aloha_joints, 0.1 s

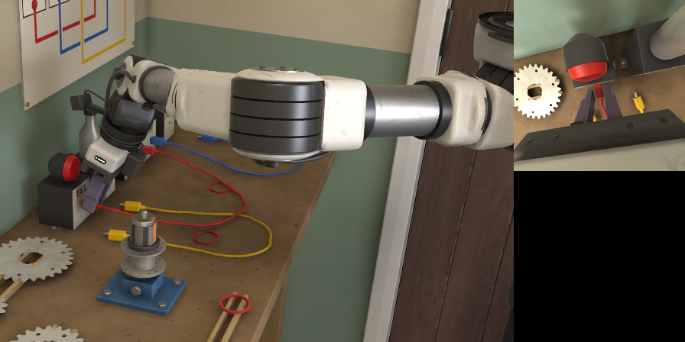R joints -44 96 102 103 105 65 122, 822 -61 44, 36 -4 -93, -10 -100 0, 19. Torso joints 597. Base. Camera 453 935 586, 11 -90 -41, -99 -15 8
[-0.770, 1.680, 1.773, 1.789, 1.825, 1.132, 2.135, 0.17, 0.597, 0.000, 0.000, 0.000]

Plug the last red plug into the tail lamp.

[-0.771, 1.682, 1.773, 1.792, 1.823, 1.136, 2.134, 0.27, 0.597, 0.000, 0.000, 0.000]
